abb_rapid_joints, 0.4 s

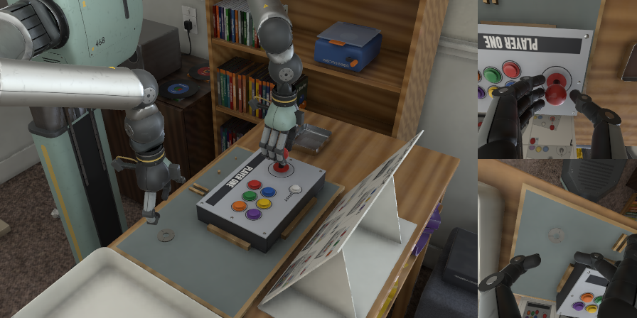R joints 111 56 -126 127 -67 -1 53, 410 -273 100, 0 3 -100, -24 97 3, 48, tips 0 -34 129, 23 102 129, 0 32 131, -23 98 133. L joints 101 4 -114 70 -71 18 55, 598 12 125, 0 0 -100, 22 98 0, 40, tips 0 29 145, 23 -28 146, 0 -28 146, -23 -28 146. Torso joints 789. Base. Camera 911 -903 819, -34 72 -60, 91 41 -2
T_ROB_R: MoveAbsJ [111.3,56.1,-125.7,127.1,-67.2,-0.8,53.1], vmax, fine, tool0;
T_ROB_R: g_MoveTo 48.0;
T_ROB_R: Set_thumb [0.0,-33.7,129.5];
T_ROB_R: Set_index [23.0,102.3,129.2];
T_ROB_R: Set_middle [0.0,32.0,131.0];
T_ROB_R: Set_ring [-23.0,97.9,133.3];
T_ROB_L: MoveAbsJ [101.0,3.6,-113.9,70.2,-71.3,17.7,54.8], vmax, fine, tool0;
T_ROB_L: g_MoveTo 40.1;
T_ROB_L: Set_thumb [0.0,29.5,145.1];
T_ROB_L: Set_index [23.0,-27.6,146.4];
T_ROB_L: Set_middle [0.0,-28.3,146.4];
T_ROB_L: Set_ring [-23.0,-27.7,146.4];
Set_torso [788.9];
Set_base [0.0,0.0,0.0];

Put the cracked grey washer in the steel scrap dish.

T_ROB_R: MoveAbsJ [111.2,56.1,-125.7,127.1,-67.2,-0.9,53.1], vmax, fine, tool0;
T_ROB_R: g_MoveTo 48.1;
T_ROB_R: Set_thumb [0.0,-33.9,129.5];
T_ROB_R: Set_index [23.0,101.9,129.4];
T_ROB_R: Set_middle [0.0,31.8,131.1];
T_ROB_R: Set_ring [-23.0,102.5,128.6];
T_ROB_L: MoveAbsJ [100.8,3.8,-113.4,70.7,-71.6,17.1,106.3], vmax, fine, tool0;
T_ROB_L: g_MoveTo 38.8;
T_ROB_L: Set_thumb [0.0,28.1,145.1];
T_ROB_L: Set_index [23.0,-27.3,146.4];
T_ROB_L: Set_middle [0.0,-27.2,146.4];
T_ROB_L: Set_ring [-23.0,-27.4,146.6];
